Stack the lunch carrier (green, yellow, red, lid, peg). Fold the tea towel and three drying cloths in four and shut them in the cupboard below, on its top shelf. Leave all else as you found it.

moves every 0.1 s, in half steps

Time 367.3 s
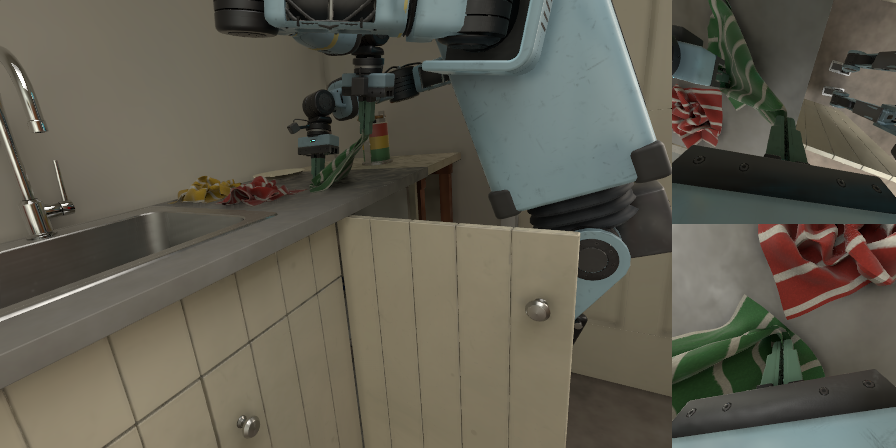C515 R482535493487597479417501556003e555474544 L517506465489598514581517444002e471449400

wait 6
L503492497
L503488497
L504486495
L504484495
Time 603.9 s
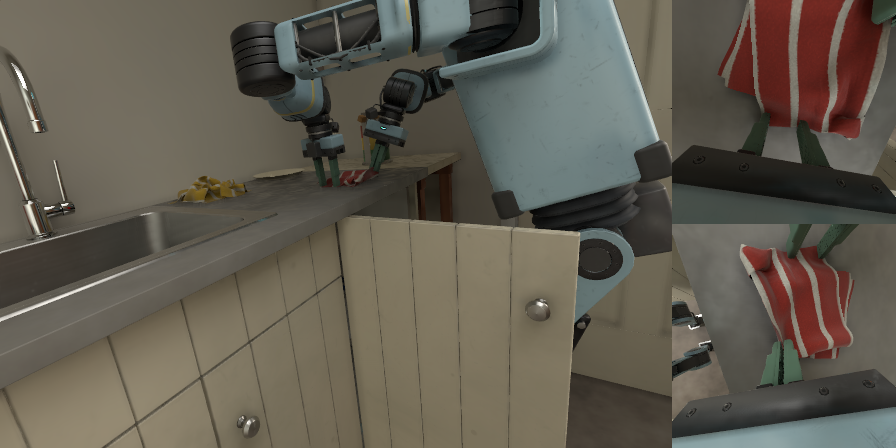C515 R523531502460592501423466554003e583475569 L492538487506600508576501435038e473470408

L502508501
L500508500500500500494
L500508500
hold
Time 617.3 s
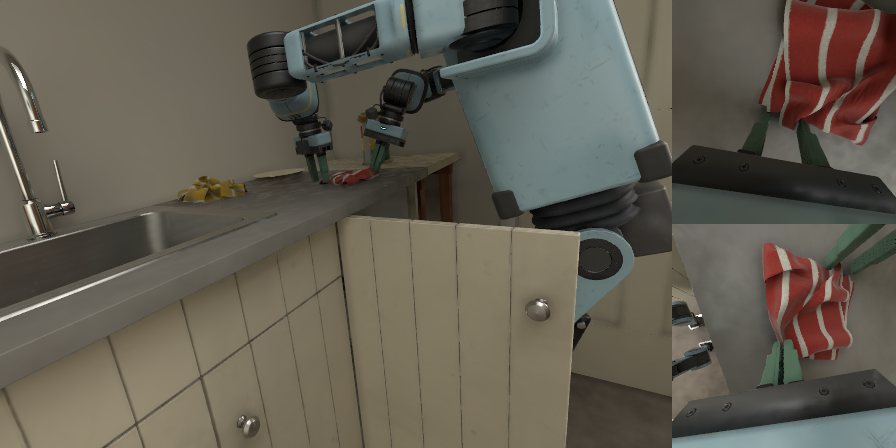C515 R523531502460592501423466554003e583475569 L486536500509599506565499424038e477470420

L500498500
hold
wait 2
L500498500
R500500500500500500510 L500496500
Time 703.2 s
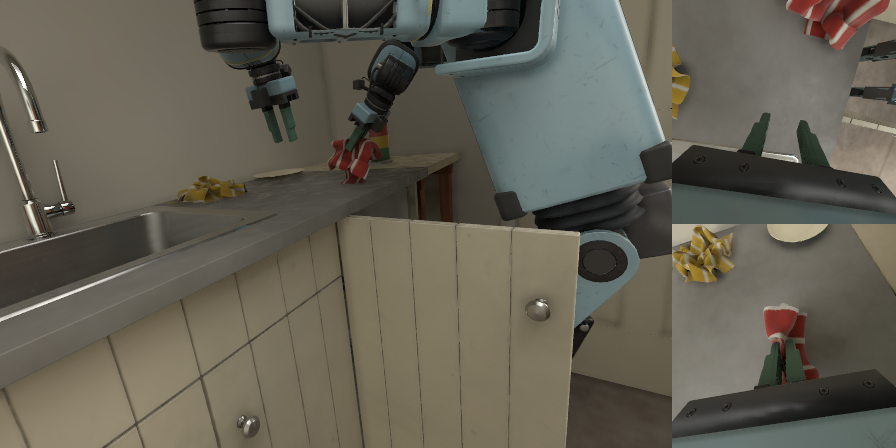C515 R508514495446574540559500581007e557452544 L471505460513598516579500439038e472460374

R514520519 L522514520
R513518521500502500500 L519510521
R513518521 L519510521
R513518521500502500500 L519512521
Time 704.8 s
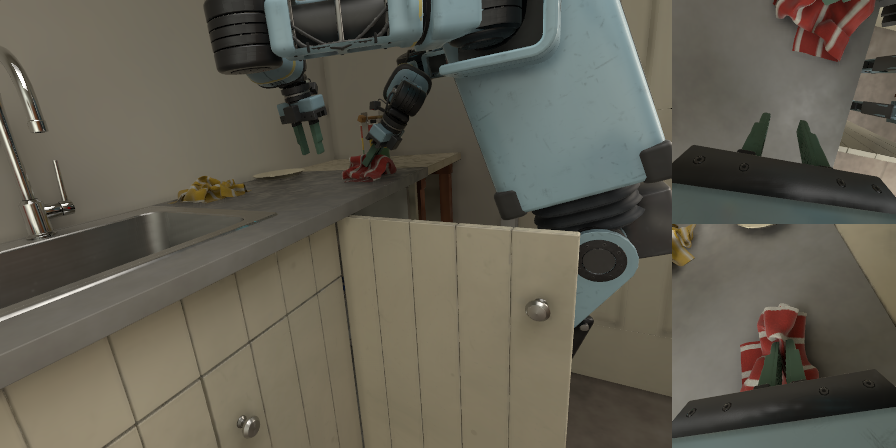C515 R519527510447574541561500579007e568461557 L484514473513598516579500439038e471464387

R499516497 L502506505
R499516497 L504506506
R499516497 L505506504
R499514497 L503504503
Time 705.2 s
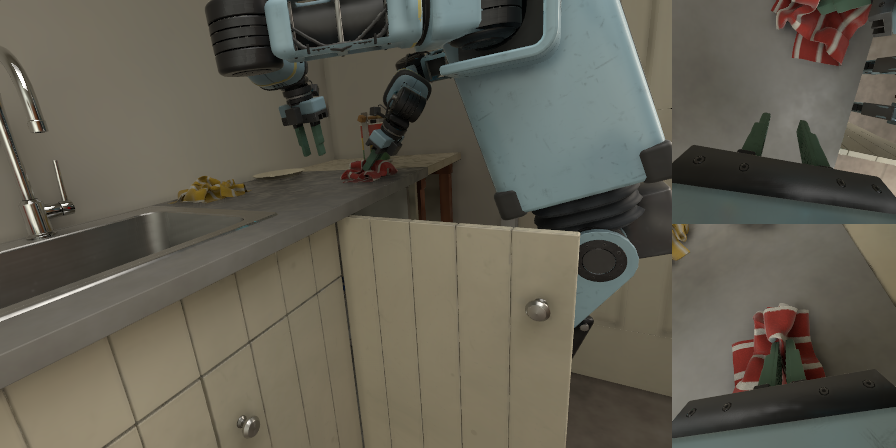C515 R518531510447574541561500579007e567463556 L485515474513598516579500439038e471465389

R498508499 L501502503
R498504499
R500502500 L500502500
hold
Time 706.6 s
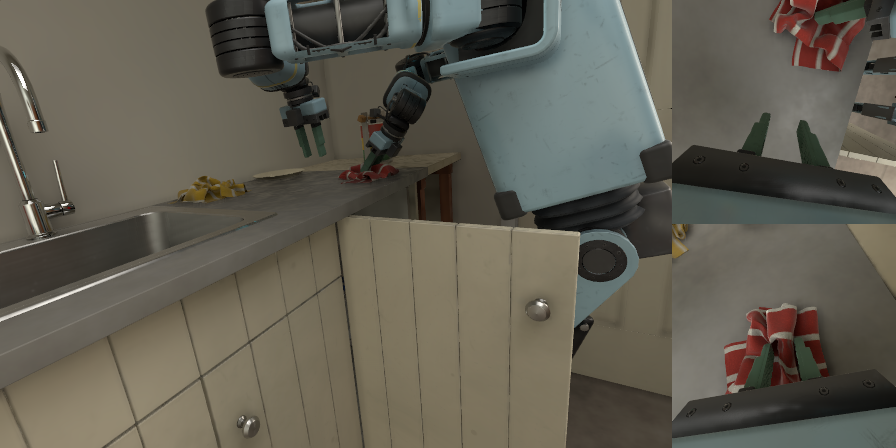C515 R518532509447574541561500579030e567464556 L485516475513598516579500439038e471465389

R506466496498498499500e505472504
R507454494499494497500e510466507
R504456495498488495500e519464512
R501468498498480490500
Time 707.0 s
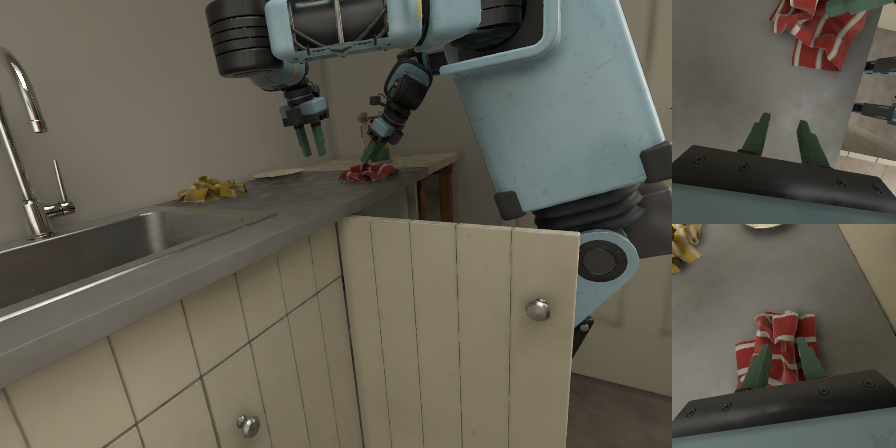C515 R519523508446576538557499582036e569457558 L485516475513598516579500439038e471465389

R497478503497474488500
R496484505497472488500
R496486505497472488500
R494486504495472487500
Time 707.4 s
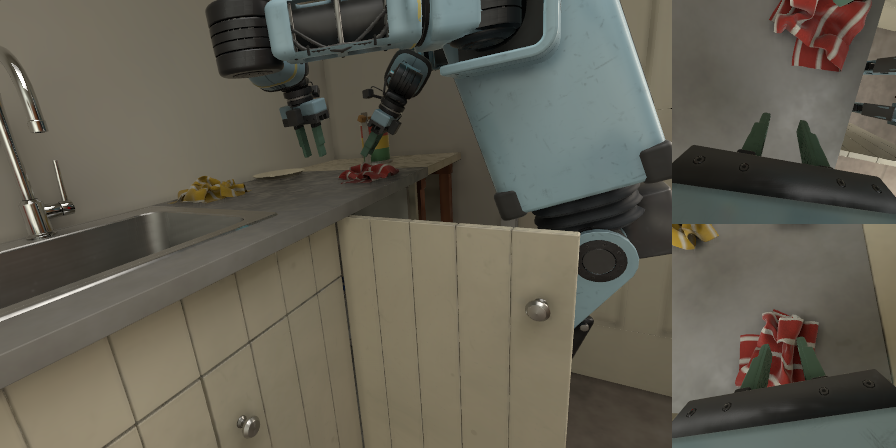C515 R519519509448581525539497592036e577452563 L485516475513598516579500439038e471465389

R494486504495472487500e534480517
R496488505497470488503e531480513
R498488506497470488500e531480513
R495486507495472487500e528482510 Le500492500
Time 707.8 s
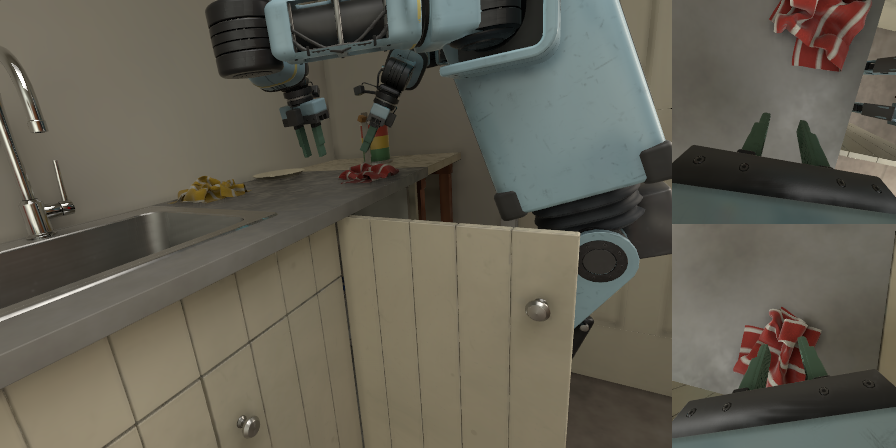C515 R518516510452587511517497598039e584447566 L485516475513598516579500439038e471466389

R495486507495472487500
R496486505497470488500
R497488503497470488500
R495486502498470490500
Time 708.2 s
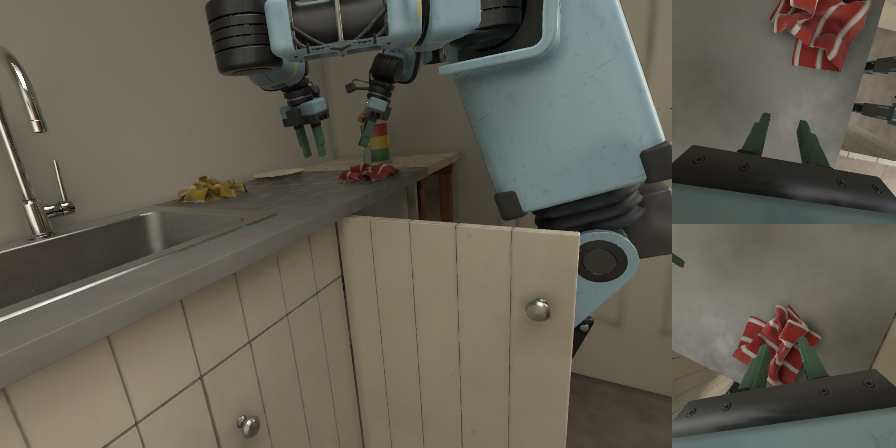C515 R517513511460591499495499600039e589445568 L485516475513598516579500439038e471465389

R494492504501470492500
R495498502503468493500
R494500499503466493500
R493500501505468493500e494496498
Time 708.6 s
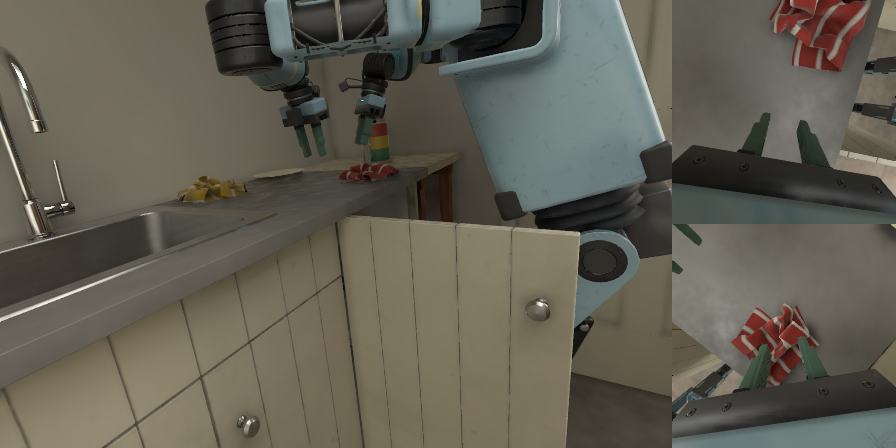C515 R516512511466594491471499596039e589445568 L485516475513598516579500439038e471465389

R493500501505468493500
R493500501505466493500
R491500501504466495500
R492500499504470495500
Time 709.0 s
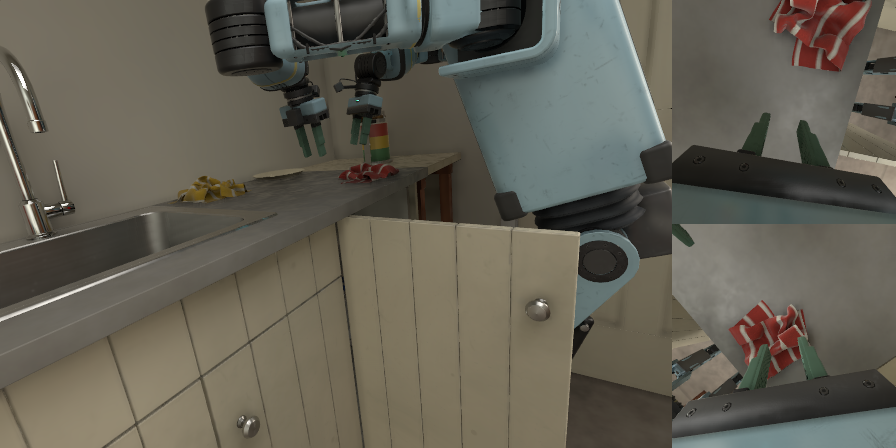C515 R514512512474596487448497585039e587446567 L485516475513598516579500439038e471465389

R496500500503482497500 L500500500
hold
hold
R500500500500500500500
hold
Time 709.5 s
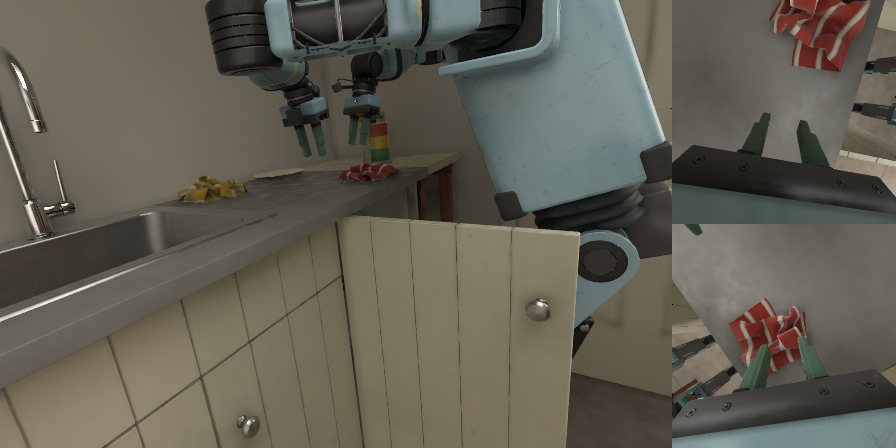C515 R514512512476596486441497581039e586446566 L485516475513598516579500439038e471465389

R498500499501492498500
R496500500503480497500e492496494
R493500501504470495500
R493500501504466495500
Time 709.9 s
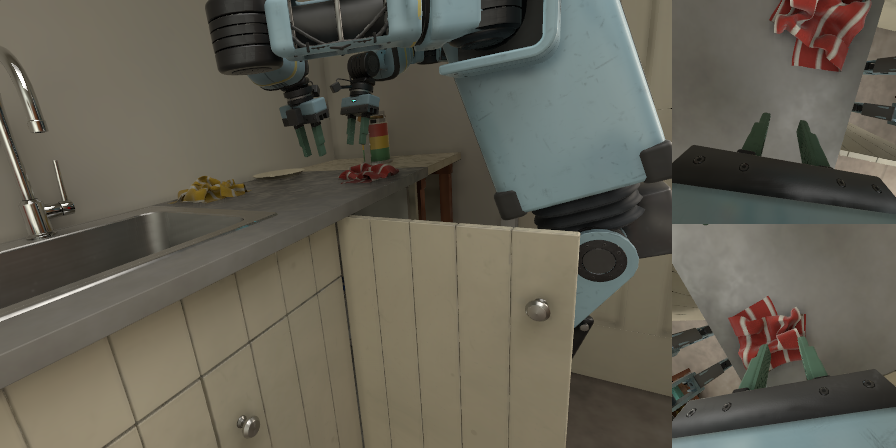C515 R513512512480597485431497572039e584446565 L485516475513598516579500439038e471464389

R495502502505466493500
R493500501505468493500
R493500501504468495500
R493500501504468495500
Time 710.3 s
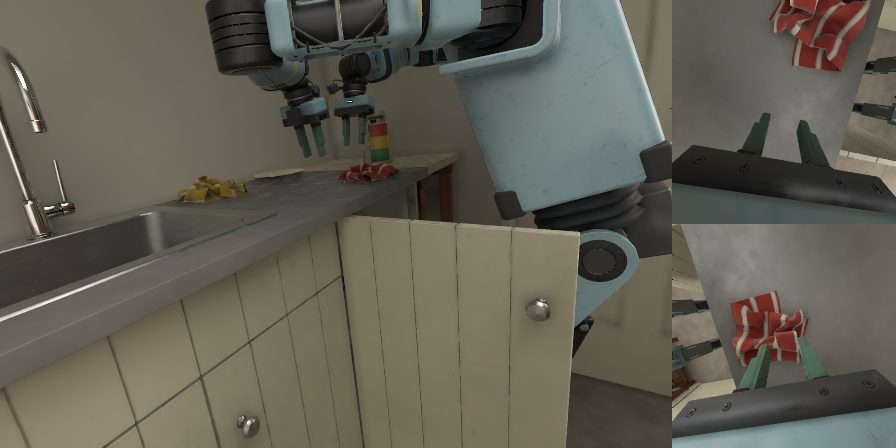C515 R511512512488598485415498552039e580447564 L485516475513598516579500439038e471464389

R493500501504468495500e479498487
R493502501506468496500
R493502501506468496500
R492504499505468498500
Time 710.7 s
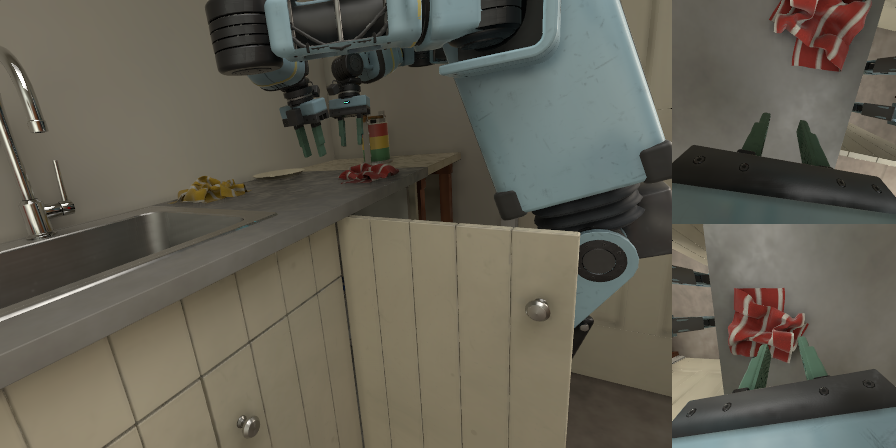C515 R510512512495599487405500530039e576448561 L485516475513598516579500439038e471464389

R492508499504468500500
R492508499504468502500
R494508498504468502500
R493510497504470502500e487500490
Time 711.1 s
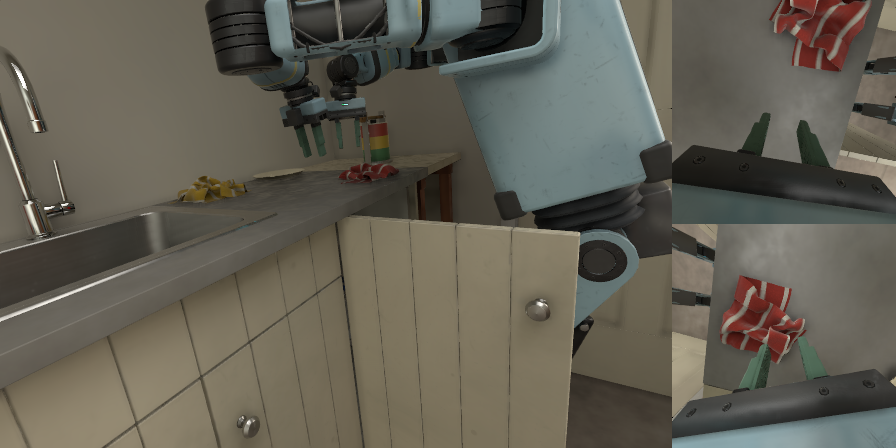C515 R508514512498599489400499506039e573450559 L485516475513598516579500439038e471464389

R493510497504470502500
R493508497504468502500
R493510497504468502500
R492508499506470502500
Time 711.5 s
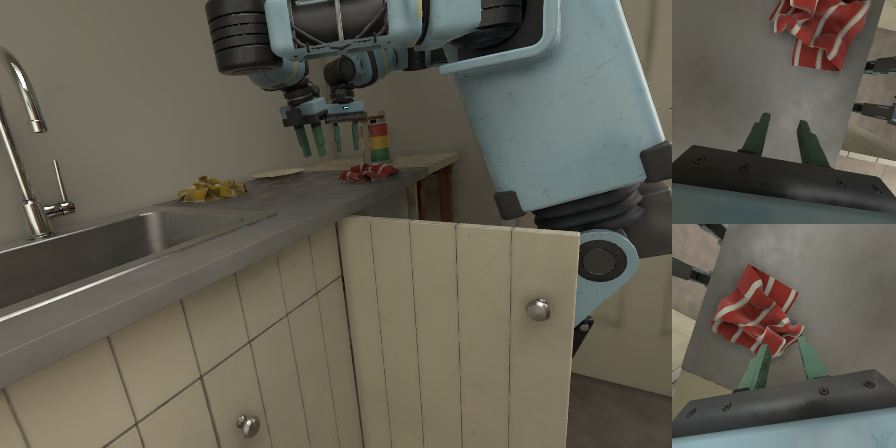C515 R506516511499600491402498482039e570450557 L485516475513598516579500439038e471464389

R492508499506470502500
R493508497504468500500
R493510497504468500500
R493510497504470502500e489500491
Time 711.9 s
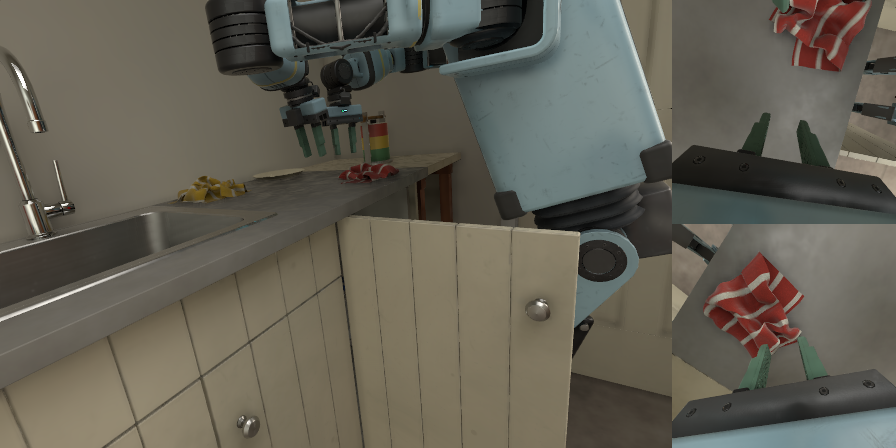C515 R505518510501600495409498459039e568452555 L485516475513598516579500439038e471464389

R493508497504470502500
R493508497504468502500
R493508497504470502500
R492508499504474502500
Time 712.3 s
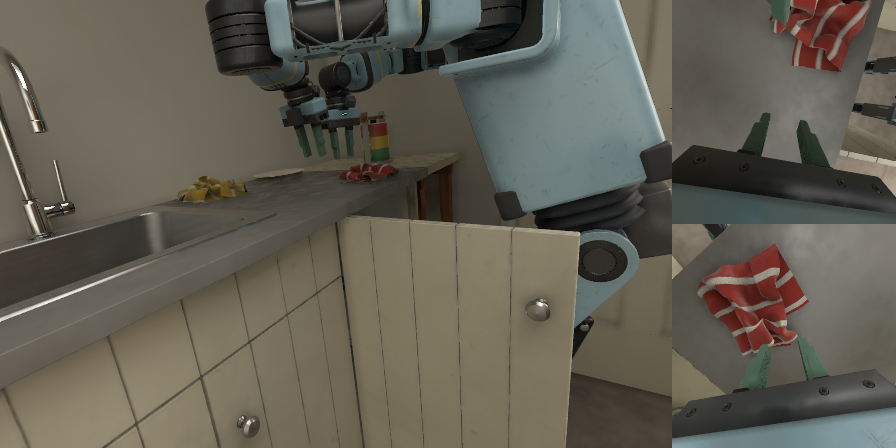C515 R503520510500600498421499439039e566453554 L485516475513598516579500439038e471464389

R494506499504478502500
R496504498502486501500
hold
hold
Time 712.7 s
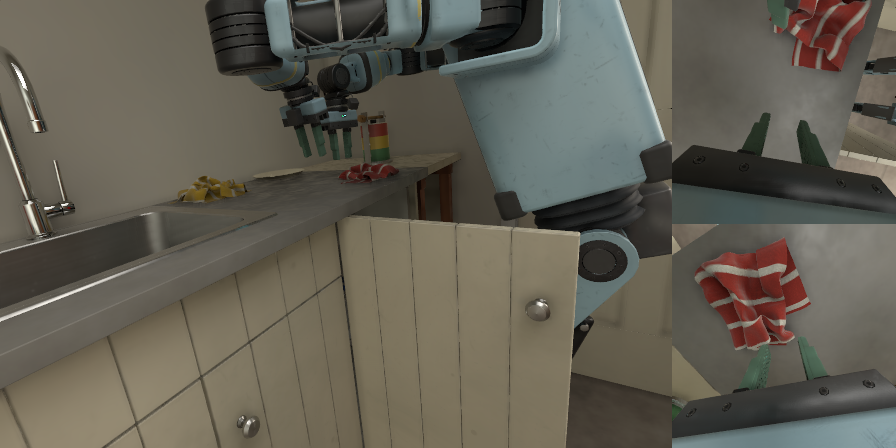C515 R502521510500600500428500431039e565453553 L485516475513598516579500439038e471464389

R500500500500500500500
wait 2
R500504500501500498500
R500508500503498499500
R500518500504496495500
R498528499507496494500
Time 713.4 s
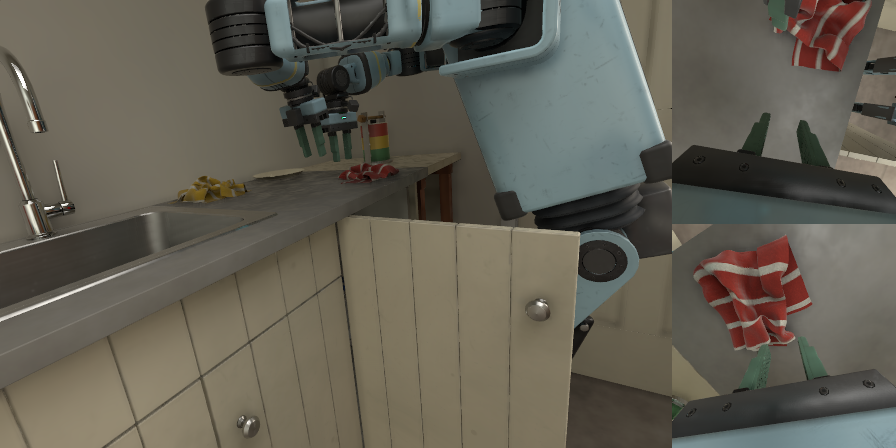C515 R502523510502600501429502429039e563454552 L485516475513598516579500439038e471464389

R497534501508494492500e480508481
R497534501508494492500
R499530502506496496500
R500528500503498497500
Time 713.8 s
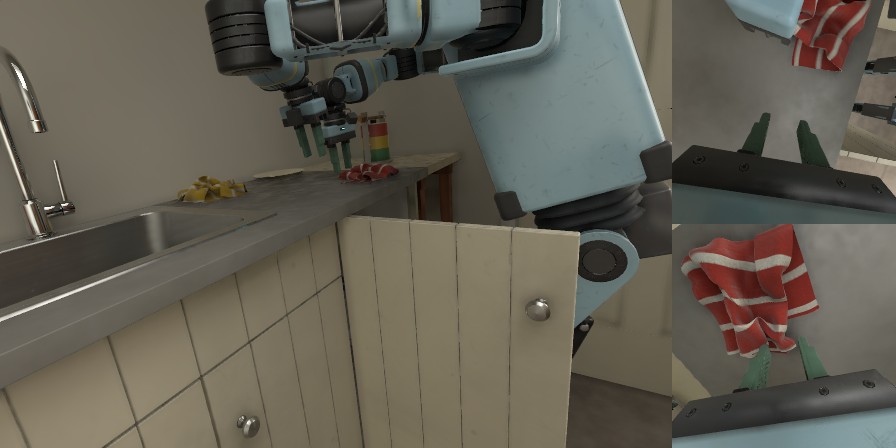C515 R502530510506600507432509427039e560457548 L485516475513598516579500439038e471464389

R500522500
R500518500
R500512500
R500508500
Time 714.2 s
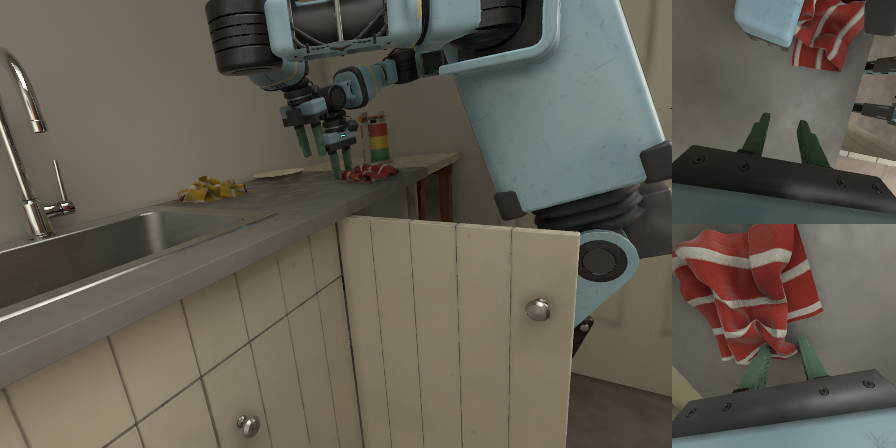C515 R502534510507599507432510427039e559459548 L485516475513598516579500439038e471464389

hold
hold
hold
hold
R499500497500500500493
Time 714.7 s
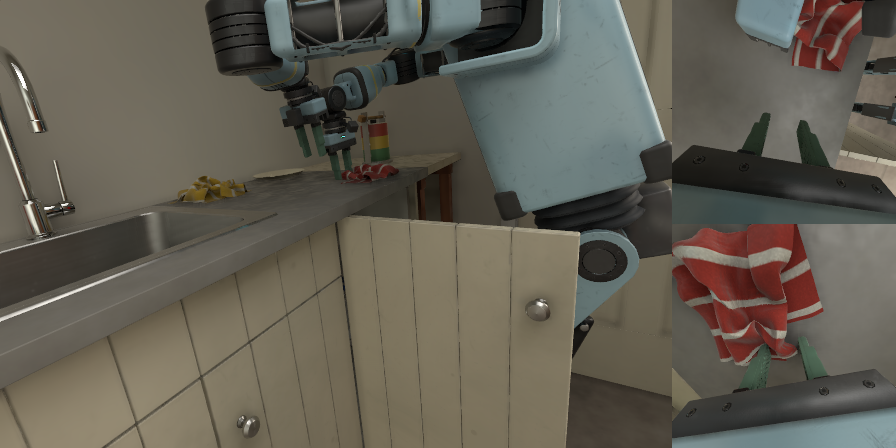C515 R502534510507599507432510427039e559459548 L485516475513598516579500439038e471464389

R498500495500500500488
R498500495500500500492
R497500497500500500490
R497500497500500500495
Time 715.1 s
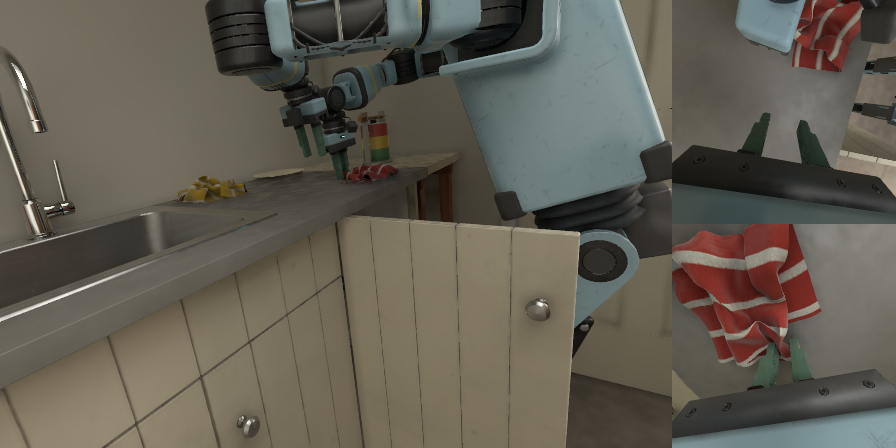C515 R501534509507599507432510427017e558460547 L485516475513598516579500439038e471464389

R497502497500500500497
R497502497
R497500497500500500492
R497500497
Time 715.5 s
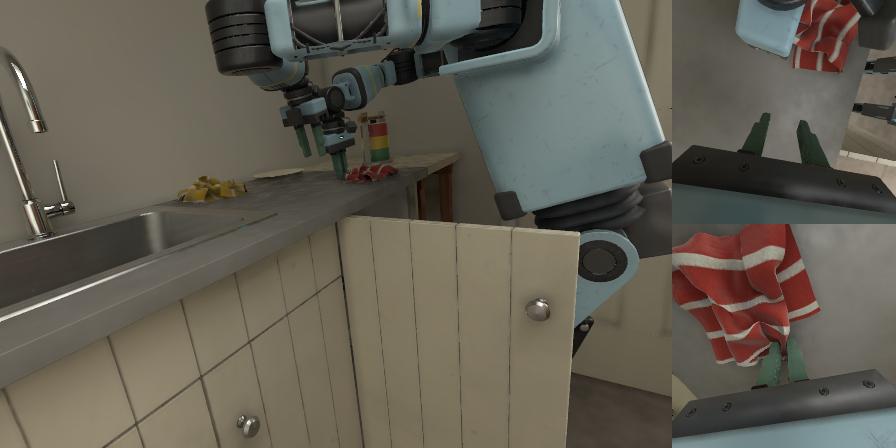C515 R500535508507599507432510427011e558460546 L485516475513598516579500439038e471464389

R497500497500500500495
R497500497
R497500497
hold
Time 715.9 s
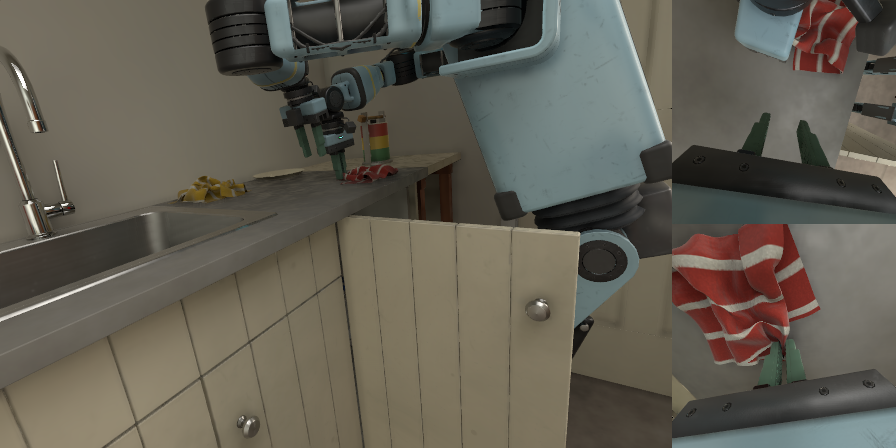C515 R500535507507599507432510427008e557460545 L485516475513598516579500439038e471464389

hold
R500500500500500500497
hold
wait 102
R501498498
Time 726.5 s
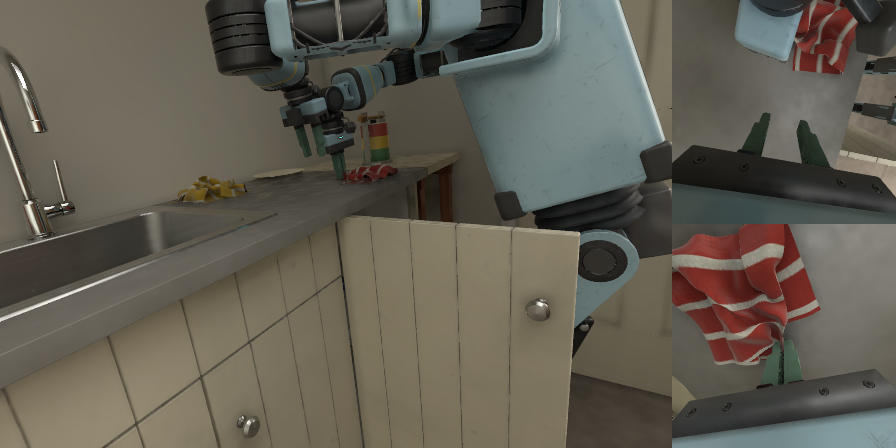C515 R500535507507599507432510427003e557460545 L485516475513598516579500439038e471464389

R501496498499502502500
R502490501497506501500
R504486502496508500500
R504484500496510500500
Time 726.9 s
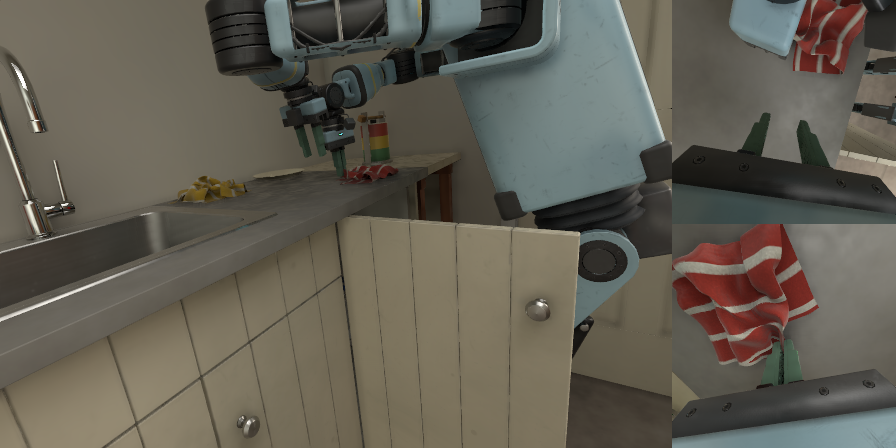C515 R500532507507600505429508430003e558459547 L485516475513598516579500439038e471464389

R504482500496510500500
R503482499495510502500
R503484499495508502500
R503490499496506500500
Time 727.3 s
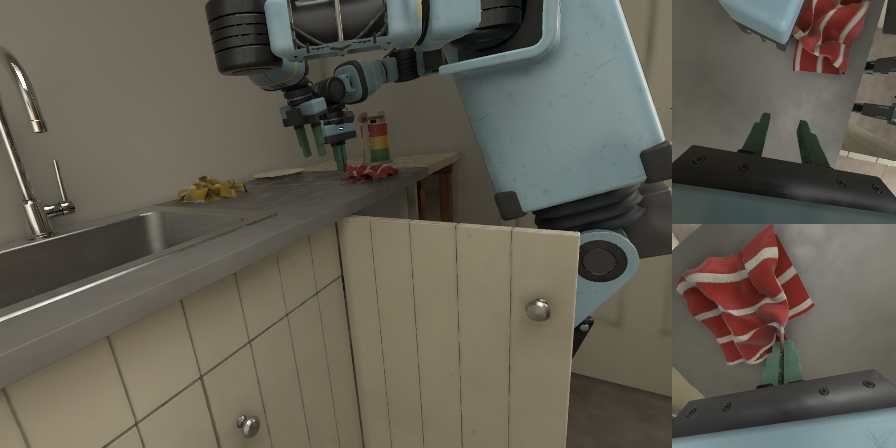C515 R501529507506600501425505435003e560458549 L485516475513598516579500439038e471464389

R502494501498504499500e502490501
hold
hold
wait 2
R502500501500502500500
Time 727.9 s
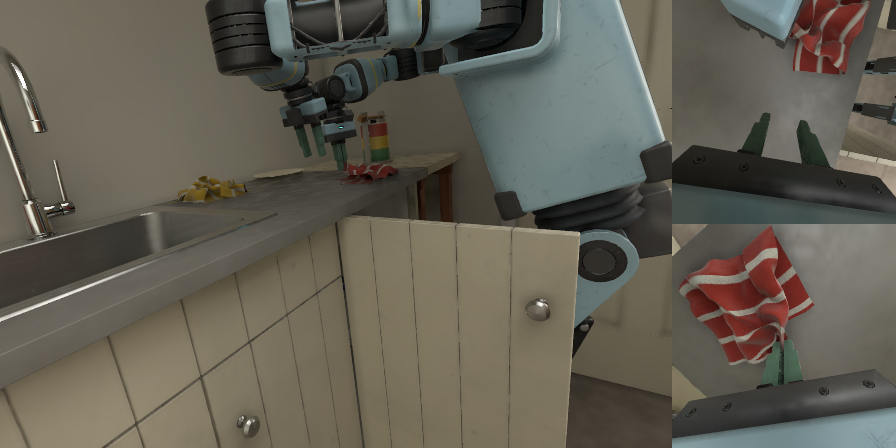C515 R501528507506600500424505435003e560457549 L485516475513598516579500439038e471464389

R504496502498506499500 L502500501
R510492502496516500500 L504502502
R514488502496524500500 L508504501
R518486503494528499500 L510506502
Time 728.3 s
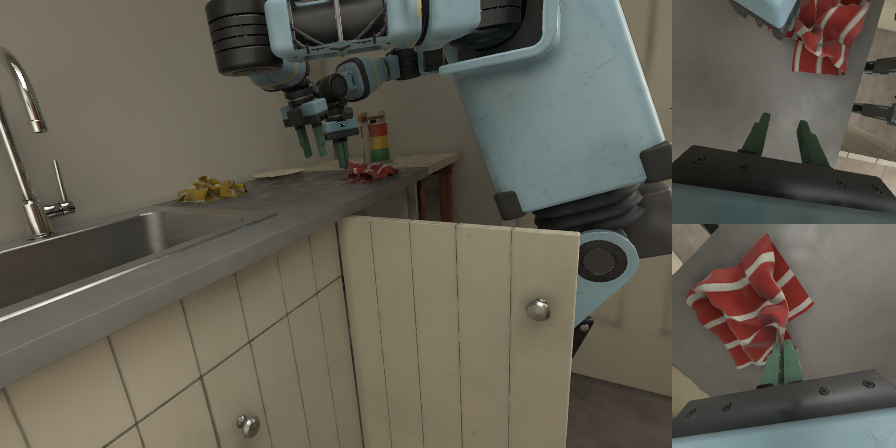C515 R503527507506600497417504444003e562456551 L486516475513598516579500439038e471465389

R520484504492530499500 L508506501
R520482504491532501500 L508506501
R518482503493532501500 L509504504
R518484503494532499500e524488519 L511504505
